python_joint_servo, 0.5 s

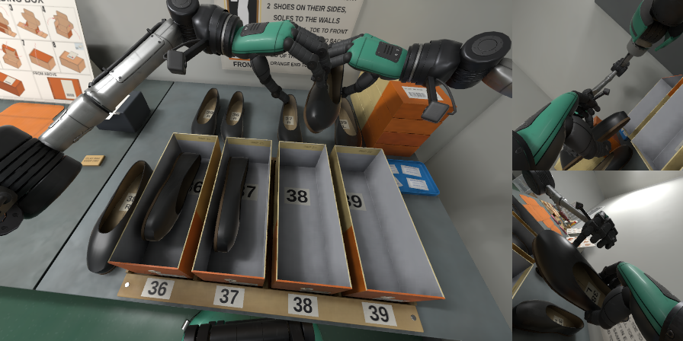R joints 79 78 -65 109 140 -31 -76, 571 -198 186, 52 40 -75, 23 78 58, 50, tips 15 11 124, 21 77 125, 4 75 125, -12 74 121, -27 72 109. L joints 82 18 -56 75 132 -70 -73, 494 -116 220, -16 -66 -74, 38 65 -66, 60, tips 15 -9 124, 21 -84 125, 4 -85 125, -12 -85 122, -27 -86 109. Torso joints 173. Base. Head -5 41. Camera 175 -7 407, 60 -6 -80, -8 -100 2
right.servo_j([1.371, 1.358, -1.129, 1.894, 2.443, -0.539, -1.321])
right.gripper.move(0.050)
right.move_thumb(0.015, 0.011, 0.124)
right.move_index(0.021, 0.077, 0.125)
right.move_middle(0.004, 0.075, 0.125)
right.move_ring(-0.012, 0.074, 0.121)
right.move_little(-0.027, 0.072, 0.109)
left.servo_j([1.434, 0.307, -0.979, 1.317, 2.312, -1.224, -1.271])
left.gripper.move(0.060)
left.move_thumb(0.015, -0.009, 0.124)
left.move_index(0.021, -0.084, 0.125)
left.move_middle(0.004, -0.085, 0.125)
left.move_ring(-0.012, -0.085, 0.122)
left.move_little(-0.027, -0.086, 0.109)
torso.move(0.173)
base.move(0.000, 0.000, 0.000)
head.move(-0.080, 0.711)

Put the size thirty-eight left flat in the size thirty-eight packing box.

right.servo_j([1.374, 1.358, -1.130, 1.894, 2.441, -0.540, -1.316])
right.gripper.move(0.035)
right.move_thumb(0.016, 0.049, 0.115)
right.move_index(0.021, 0.057, 0.121)
right.move_middle(0.005, 0.064, 0.123)
right.move_ring(-0.012, 0.069, 0.120)
right.move_little(-0.027, 0.070, 0.109)
left.servo_j([1.393, 0.227, -1.014, 1.290, 2.255, -1.194, -1.330])
left.gripper.move(0.043)
left.move_thumb(0.015, -0.017, 0.124)
left.move_index(0.021, -0.074, 0.125)
left.move_middle(0.004, -0.075, 0.125)
left.move_ring(-0.012, -0.075, 0.122)
left.move_little(-0.028, -0.074, 0.109)
